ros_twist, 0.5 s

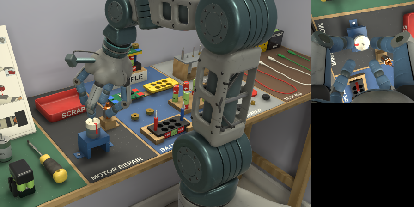R 565 59 143, 27 12 -95, 52 -85 5, 47, tips 0 -33 157, 33 0 158, 0 33 158, -33 0 158. Base. Camera -145 540 639, 63 -60 -49, -67 -74 5

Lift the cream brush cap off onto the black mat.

twist: {linear: {x: 0.027, y: 0.010, z: -0.066}, angular: {x: -0.21, y: 0.52, z: 0.00}}
gripper: {position: 0.047}
thumb: {thumb_x: 0.000, thumb_y: 0.000, thumb_z: 0.000}
index: {index_x: 0.000, index_y: 0.000, index_z: 0.000}
middle: {middle_x: 0.000, middle_y: 0.000, middle_z: 0.000}
ring: {ring_x: 0.000, ring_y: 0.000, ring_z: 0.000}
cmd_vel: {linear: {x: 0.000, y: 0.000}, angular: {z: 0.000}}
